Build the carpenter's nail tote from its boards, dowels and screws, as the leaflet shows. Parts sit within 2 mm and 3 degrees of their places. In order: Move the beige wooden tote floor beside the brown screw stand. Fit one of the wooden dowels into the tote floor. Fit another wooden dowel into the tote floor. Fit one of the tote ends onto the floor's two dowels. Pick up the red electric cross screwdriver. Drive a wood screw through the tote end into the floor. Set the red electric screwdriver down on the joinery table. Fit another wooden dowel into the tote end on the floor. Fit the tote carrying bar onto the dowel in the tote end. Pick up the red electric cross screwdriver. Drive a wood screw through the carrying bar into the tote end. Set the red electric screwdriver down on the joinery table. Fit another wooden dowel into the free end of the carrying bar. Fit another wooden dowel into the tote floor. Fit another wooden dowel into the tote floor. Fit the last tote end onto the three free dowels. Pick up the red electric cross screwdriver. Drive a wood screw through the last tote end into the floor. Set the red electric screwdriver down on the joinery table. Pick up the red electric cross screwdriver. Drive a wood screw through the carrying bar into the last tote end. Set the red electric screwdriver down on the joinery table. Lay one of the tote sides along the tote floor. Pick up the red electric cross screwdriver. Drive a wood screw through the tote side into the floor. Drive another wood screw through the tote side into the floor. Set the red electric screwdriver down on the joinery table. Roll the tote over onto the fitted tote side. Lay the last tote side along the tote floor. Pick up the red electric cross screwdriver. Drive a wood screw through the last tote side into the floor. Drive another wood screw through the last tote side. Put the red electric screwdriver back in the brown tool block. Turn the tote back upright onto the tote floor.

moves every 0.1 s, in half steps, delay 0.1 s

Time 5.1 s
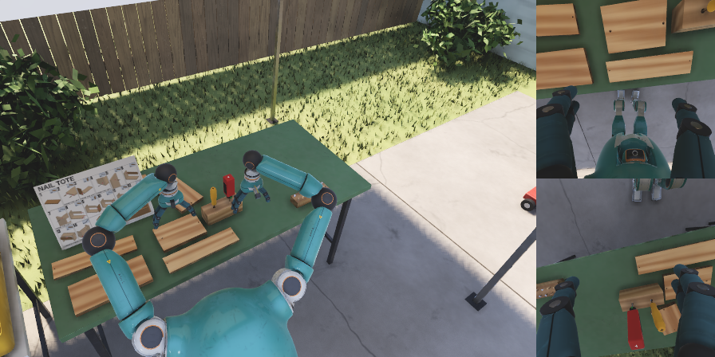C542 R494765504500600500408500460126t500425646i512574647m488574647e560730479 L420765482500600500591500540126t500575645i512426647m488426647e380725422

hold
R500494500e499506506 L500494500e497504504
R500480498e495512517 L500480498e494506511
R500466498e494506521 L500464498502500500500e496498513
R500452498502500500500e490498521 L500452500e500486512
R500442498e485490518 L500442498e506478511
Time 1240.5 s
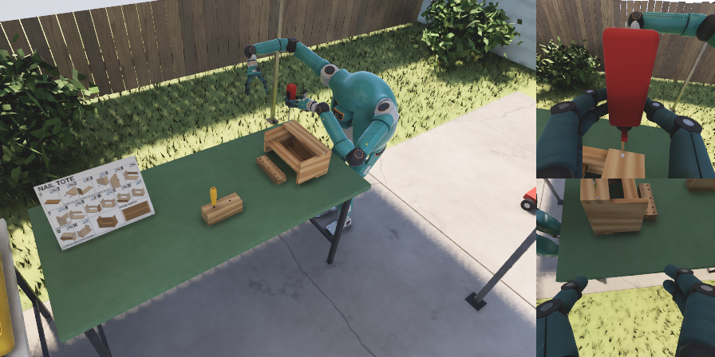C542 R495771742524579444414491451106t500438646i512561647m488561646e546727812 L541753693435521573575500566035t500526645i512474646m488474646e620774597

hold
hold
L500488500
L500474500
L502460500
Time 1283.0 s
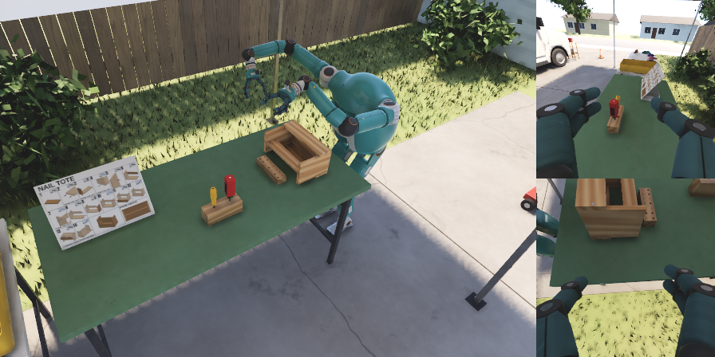C542 R494771732528579445415494448105t500438646i512560647m488560646e541728804 L512718611427522435433498574068t500543645i512458646m488458646e605737606

R487500455503512470500i500489500m500488500 L550526470522514500500t500495500i500505500m500505500e549528441
R488498453504512466500i500489500m500488500 L561530464528518501500t500495500i500505500m500505500e564534432
R489500456504514466500t500504500i500489500m500488500 L567534463531520499500t500495500i500505500m500505500e572542433
R491500458504514466500t500503500i500489500m500488500 L569532465531522499500i500503500m500503500e577544440
R495504459504514466500t500505500i500489500m500488500 L567538467531522499500t500484497i500512498m500512498e580548447
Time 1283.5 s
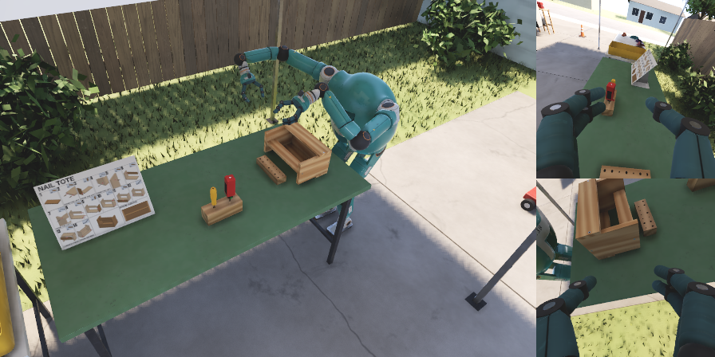C542 R492770720544570443412523459075t500451646i512543647m488542646e530734791 L528726603418536455446478582053t500535645i512465646m488465646e622747589

R499508461503514468500t500508500i500490500m500495500 L564538468531520499500t500496500i500503500m500503500e583546453
R502512466503512468500t500509500i500495500m500495500 L560540472529520499500t500502501i500500501m500500501
R503512468504512466500t500509500i500496500 L557540477529520499500i500496501m500496501
R505516468504514466500t500503500i500496500m500496500 L554542479531520499500
R509518471503514468500t500516497i500485497m500485498 L554544481531520499500
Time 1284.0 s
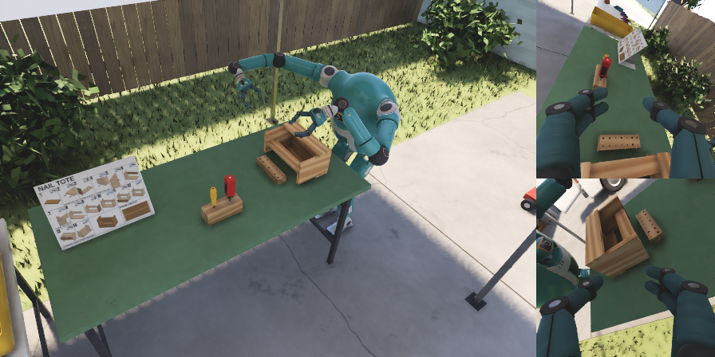C542 R492773711557556440419551471055t500462646i512534647m488534646e525740781 L544737597412545483462456581049t500534646i512467647m488468647e645760580

R513518474503514468500t500503500i500497500m500498500e492532488 L552546482531522499500
R514520476504514466500t500516497i500491498m500491498e495538493 L551548486529522499500
R518526477504514466500t500496501i500507501m500507501e498540500 L549550488529520499500
R522530477503514468500t500496501e501540506 L546552492531520499500
R526532480501512468500e506540511 L544554493531520499500
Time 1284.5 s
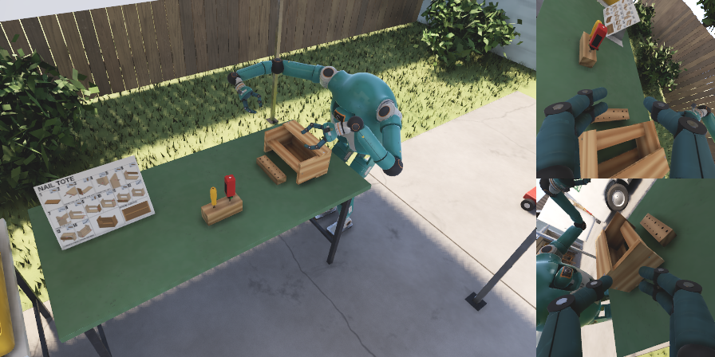C542 R497779704564540434436575483044t500469645i512530646m488530646e524750780 L558750594412545513477434572050t500534646i512467647m488467647e664774579

R529532483502514466500e508542515 L543556497531520499500
R529534487504514466500e511542520 L541556499531522499500
R530534489504514466500e511540520 L538558502529522499500
R535540488503512468500e518546525 L536562504529520499500
R540540489503512470500e522552528 L535560508531520499500
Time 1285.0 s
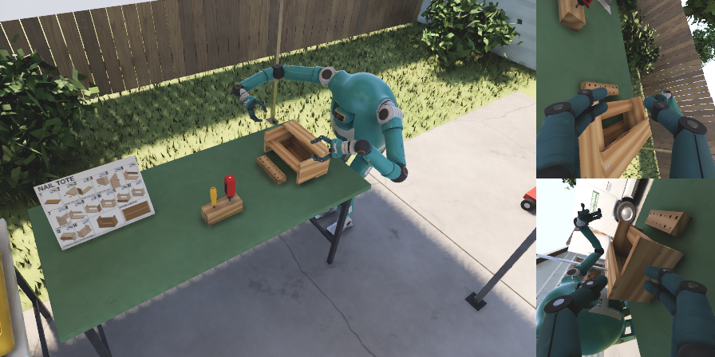C542 R506787700565522427460591492050t500466646i512533647m488533647e527761786 L569766595417538541489416554050t500534646i512467647m488467647e674789586

R546548494503512468500e527558533 L533564512531522499500
R547550496504514466500e533560534 L530564513529522499500
R549552496504514466500e537560535 L528568515529520499500
R549548496503514468500e539556531 L527570519529520499500
R543544497503512472500e534550524 L527576523531522499500
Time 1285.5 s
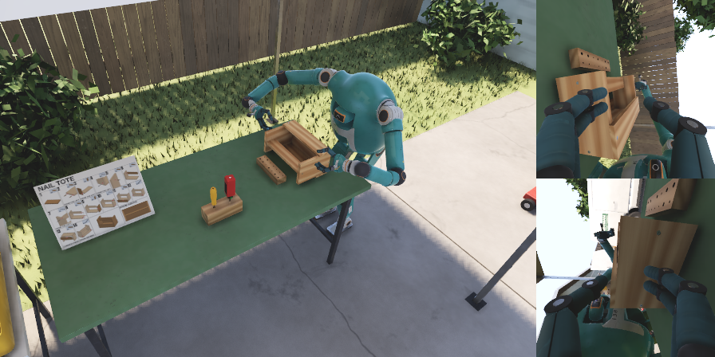C542 R518801698559506420490599499050t500466646i512533647m488533647e536777795 L577784600428523565497405530050t500534646i512467647m488467647e678803595

R533532499502508478500e528538517 L524572526530522501500
R518520499500504486500 L522576526529520499500
L522570526527520498500
L519558521522518500500
L513544516516512499500
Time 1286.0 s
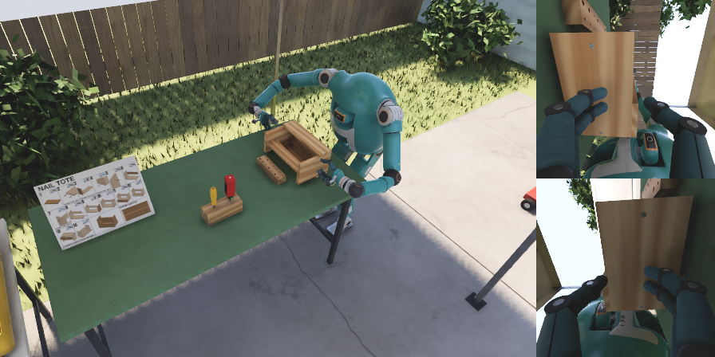C542 R523805698556500417500600500050t500466646i512533647m488533647e540782797 L584802607441503581500400504050t500534646i512467647m488467647e676812604

L507524509508506499500
hold
hold
hold
hold
Le508492491
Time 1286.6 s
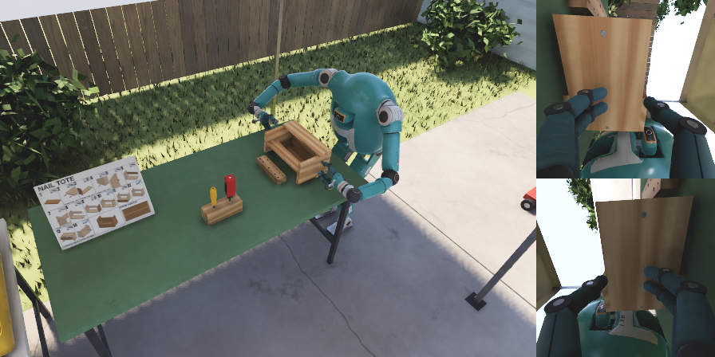C542 R523805698557500418500600500050t500466646i512533647m488533647e540782797 L585805608444500583500400500050t500534646i512467647m488467647e676813606

Le521476473
Le529462462
Le527456460
Le523452459
Le519452461
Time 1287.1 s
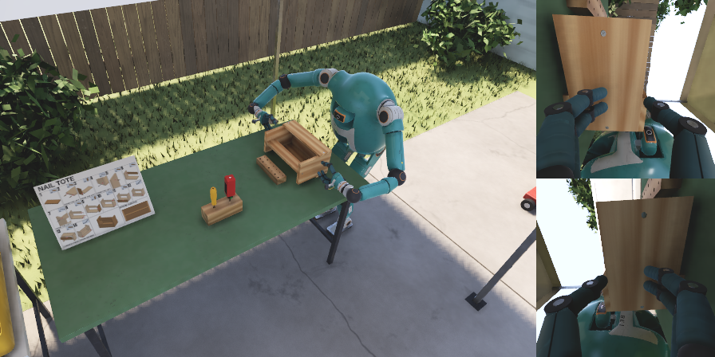C542 R523805698557500418500600500050t500466646i512533647m488533647e540782797 L585805608444500583500400500050t500534646i512467647m488467647e682804597

Le514450464
L500500500e511456469
Le505474481
hold
hold
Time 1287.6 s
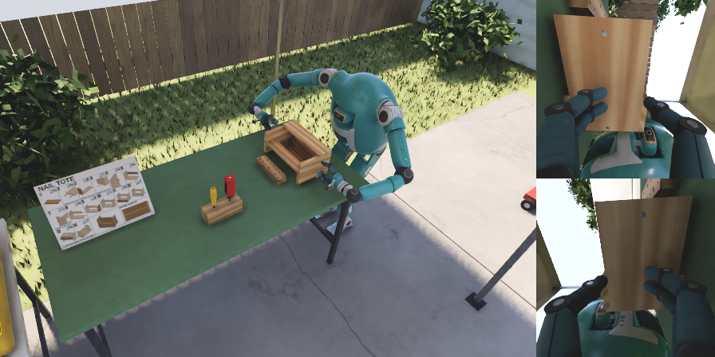C542 R523805698557500418500600500050t500466646i512533647m488533647e540782797 L585805608443500582500400500050t500534646i512467647m488467647e685795590

R500500500
hold
hold
Re510518500
Re517534497
Re519538495
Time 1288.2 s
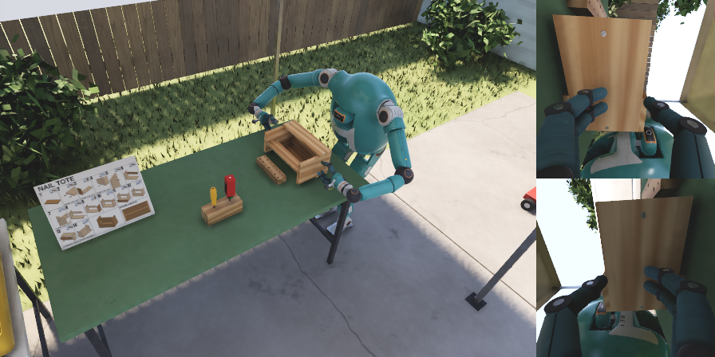C542 R523805698557500418500600500050t500466646i512533647m488533647e542786797 L585805608443500582500400500050t500534646i512467647m488467647e685795590

Re517536493
hold
hold
R510512490e510520491 L494514509500500498500e492516511
R520524479502500500500e519538485 L488528520e486532520
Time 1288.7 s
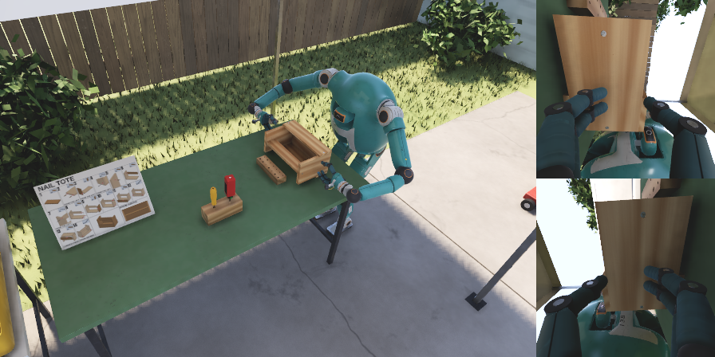C542 R523806697557500418500600500050t500466646i512533647m488533647e545792795 L584806609444501583500400501050t500534646i512467647m488467647e684796591

R524528476e521542483 L483534526
R522524477e519536483 L483530526
R518514479e512524488 L484518524
R513506482 L486508520
R509502485 L489502516
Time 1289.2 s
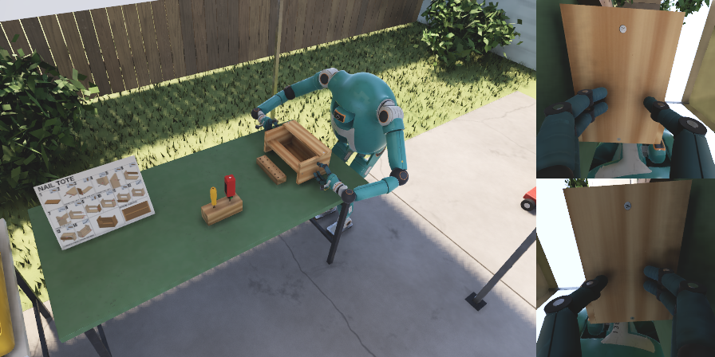C542 R528811692556500417500600501050t500466646i512533647m488533647e549800792 L580812615444501583499400500050t500534646i512467647m488467647e681802595

R508500487 L492500513
R511500482 L489500516
R514500478 L486500520500502500500
R516498478 L486498522m500499501
R516498478 L488498522
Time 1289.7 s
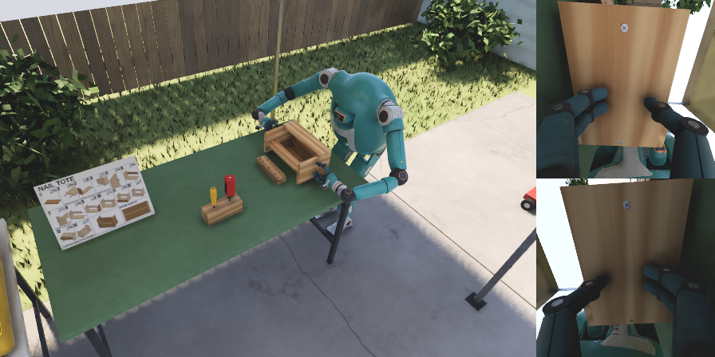C542 R528811691556500417501600501050t500466645i512533646m488533646e549800792 L580812615443501583499400500050t500534645i512467646m488467646e681802595

hold
Li500499501
R516498478 L488496522
R516488478m500500501 L488488522m500499502
R516478478499498504500 L488478522500502502500m500499502
R518468479492498513500t500499502i500499501 L488468522494502513500i500501501
R519462481484498522500t500496502 L490462525488502524500
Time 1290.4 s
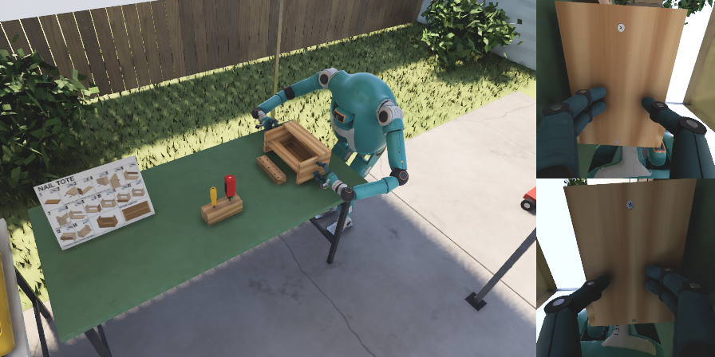C542 R528808691556502417496600499050t500470644i512536647m488537646e549799792 L579810615444502582501400504049t500529644i512464647m488462647e682801594

R521462483480498525500t500498501i500497500m500497500 L490460525485502528500t500506502i500504501m500505501
R521464483479498527500t500502500i500494499m500493499 L490460525485502530500t500508503m500507501
R519466481477498529500t500503500i500492499m500491499 L490462525484502532500t500509503i500506500m500508500
R519470481477498529500i500491499 L492466525484502532500t500510503i500507500m500510500
R521476483479498527500t500497502 L492470525484502532500t500511502m500511499
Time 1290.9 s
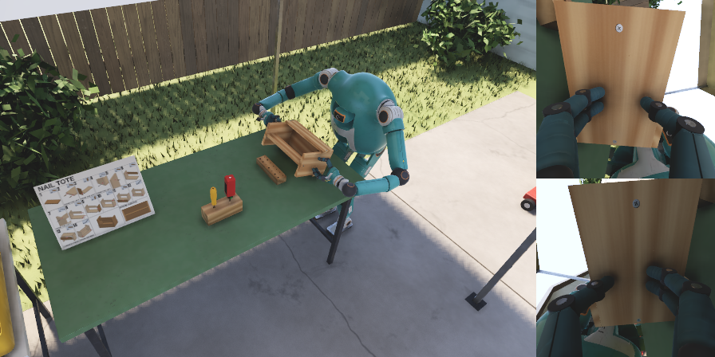C542 R529800691555502417470594482041t500477642i512534646m488535646e550800793 L580802615443503582526406522050t500530645i512464647m488462647e683801594

R521480483479498527500t500494502i500495500m500495500 L491474527484504534500t500511502i500507500m500511499
R519482483479498529500t500492503i500498501 L491476527484504534500t500511501m500511499
R519482483479498529500t500491503m500497501 L491476527484504534500i500505500
R521486483479498529500i500499501 L494480525484504534500m500509500
R521490483479498529500t500490504i500500501 L494484525484504532500m500508500
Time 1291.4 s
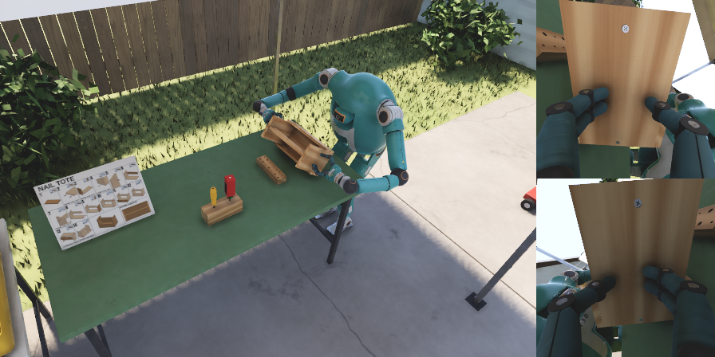C542 R530797692555501417447578466039t500477642i512532646m488534646e552802793 L580798615443503582550422538052t500537646i512470646m488467646e682803596

R519492483481498529500 L492488525484504532500t500503500i500501500m500505500
R519492483481498529500m500498500 L491488527484504534500t500494499i500502500
R519496483479498529500 L493492527484504534500t500486498i500506499m500508499
R521498483479496529500t500490503 L493494527484506532500t500480496i500512498m500514498
R521502483479496529500t500491503 L494498525484504532500
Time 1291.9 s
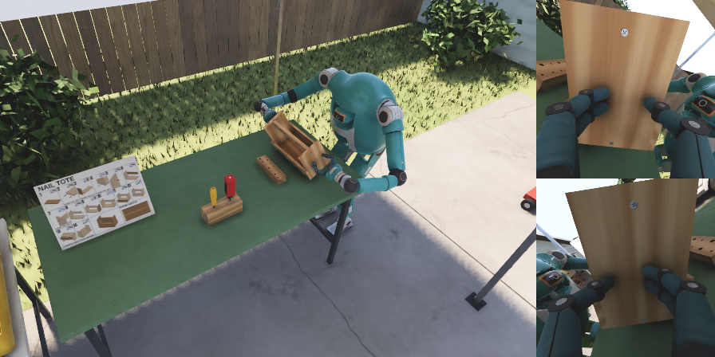C542 R531797692555502416429554455040t500475643i512531646m488534646e554806791 L581798616443502582569446549038t500527643i512472645m488471645e681806599

R521502483479496529500 L492502523482502531500t500494500i500505500m500506500
R521504485479496531500 L494506523482504531500t500504502i500499501m500499501
R521506485477496530500 L494506523482504531500t500505504i500503502m500501502
R521510485477496530500i500501501 L494510523482504531500
R519514485477494530500 L494514523480502533500t500507504i500502502m500500502
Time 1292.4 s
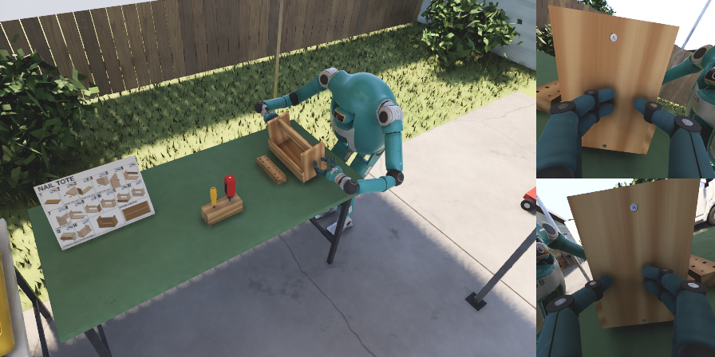C542 R532801693554502416418524448043t500472644i512531645m488533646e558810789 L581801616443501582580475555026t500520642i512478645m488477645e680810603

R519516485479494531500 L492514523480502533500t500511503i500492502m500492502
R521516483479496527500 L492516523483502530500e491514515
R519512483485496518500 L492514523488502520500t500511503i500490502
R517512483492496509500 L492514523t500511503
R515512482 L488514522499502504500i500491502m500491502
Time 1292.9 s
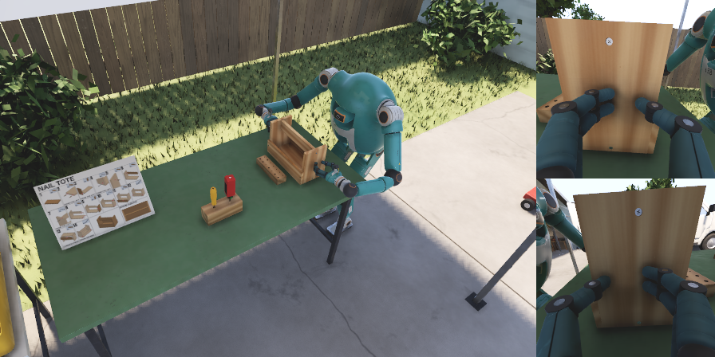C542 R532806693554500416416501446043t500470644i512530645m488531645e561813787 L582805617444501583583499556029t500523642i512477645m488476645e680813605

R515514482500496502500 L488516520t500510503
R515516482
hold
hold
Lt500508503
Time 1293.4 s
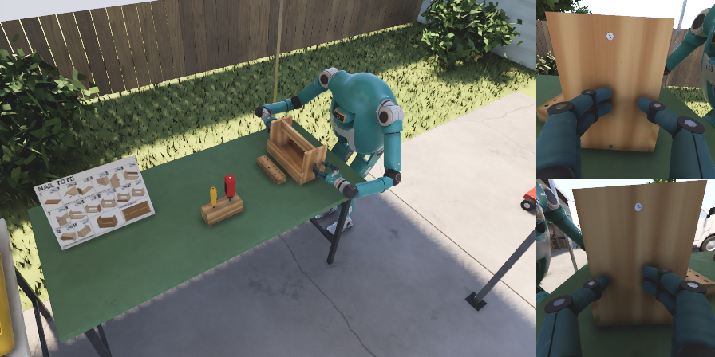C542 R532807693554500416416500446044t500469644i512530645m488531645e561814786 L582807617444500583583500556036t500526642i512472645m488472645e679813606

hold
Li500496501
hold
R515502482 L491502519
R511502486 L493502515
R508500489500498500500 L494500509
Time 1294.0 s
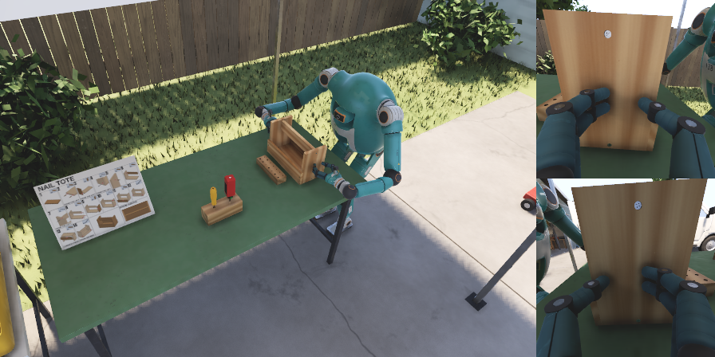C542 R532807694554500416416500446044t500469645i512530645m488530645e561814786 L582807617444500583583500556039t500526643i512470646m488470646e679813606

R505500493 L497500506
R502498498 L500500502
R500498502 L502500498
R494492509e492488509 L508494491500498500500
R487482518t500498500i500502500m500502500 L514484480t500504501i500498500m500498500
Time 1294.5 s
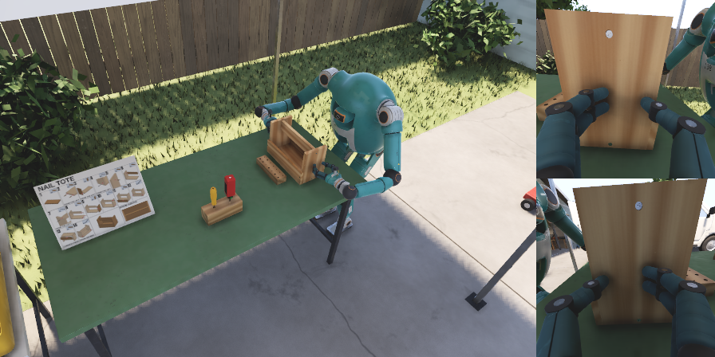C542 R532807694554500416416500446047t500468645i512531646m488532646e561813787 L582807616444500583583500556046t500532645i512468646m488468647e679813606

R481478525i500501500 L517478472
R481476525m500501500 L517478472i500499500
R487482518 L514482480
R494492509 L506490491
hold
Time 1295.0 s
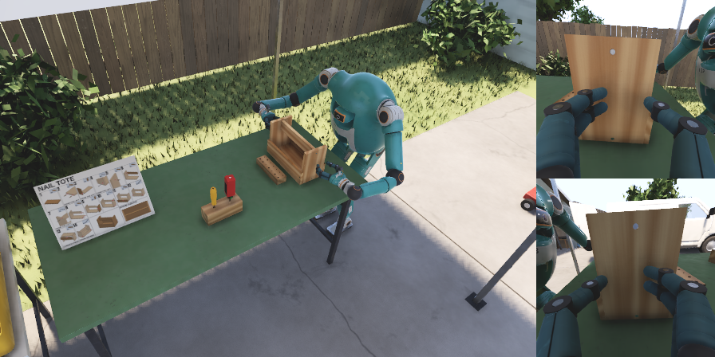C542 R528802699555500416416500445050t500466645i512533646m488533646e558810789 L586802611444500583583500556050t500534646i512467646m488467647e681810603

L500500500
R500500500
R495494507 L505498493t500508500i500492500m500492500
R486486522 L514492478t500517500i500483500m500483500
R478478535 L510488463496500497500i500484500m500484500
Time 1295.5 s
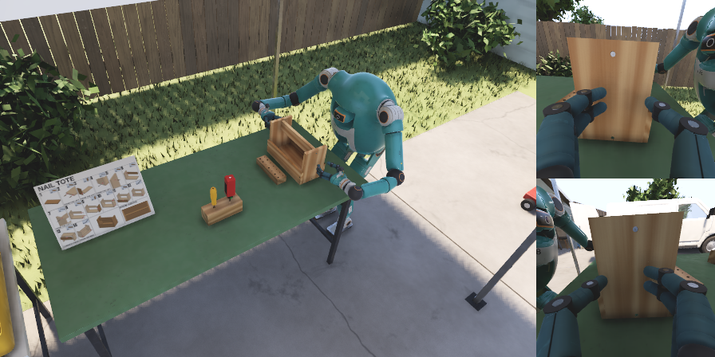C542 R526801702555500416416500445050t500466645i512533646m488533646e558809790 L588801608444500583583500556064t500541646i512460647m488460647e682809602

R473470542 L492490454489500492500i500489500
R470456546 L470494452482500487500
R470442546 L449496453474500483500
R470434546 L439500455471502481500
R470430544 L434502456471502481500
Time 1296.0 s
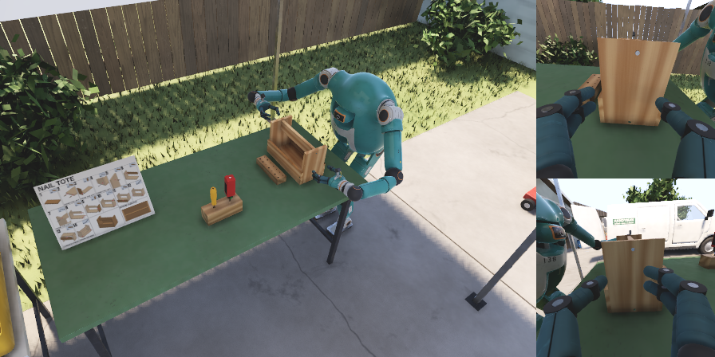C542 R519788714555501416416500445050t500466645i512533646m488533646e553801795 L579800596446522581583499556084t500551646i512450647m488450647e670798591

R473438538 L434502456469500480500
R481452529 L434500456469498480500
R489470518 L436500457469498480500
R495488507 L438502461471500481500
L438504471471500481500
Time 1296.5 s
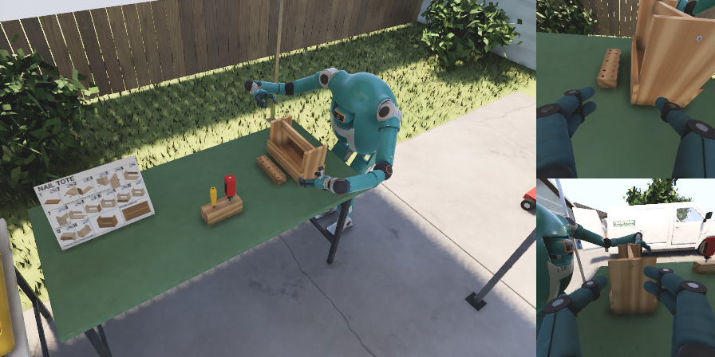C542 R514777720555501416416500445050t500466645i512533646m488533646e549796797 L562801584453552571583499556084t500551646i512450647m488450647e649782585

L440506486473500481500
L442508508478500486500
R500500500500502500500 L442514531
L445518549
L451518563
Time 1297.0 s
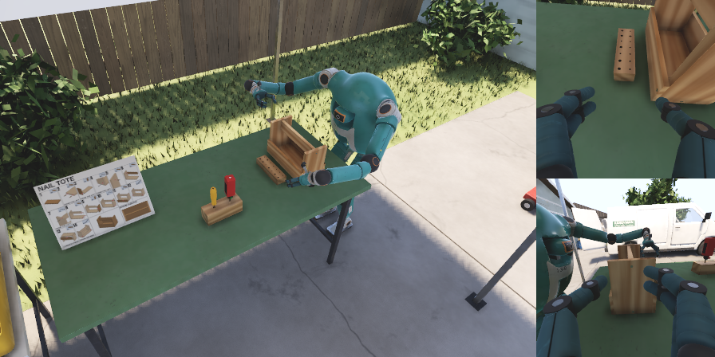C542 R514777720554501416416500446050t500466645i512533646m488533646e549796797 L546805587459566563583499555084t500551646i512450647m488450647e634776589

L454518569
L456520570
L456520570e481516519
L458518568
L462516558
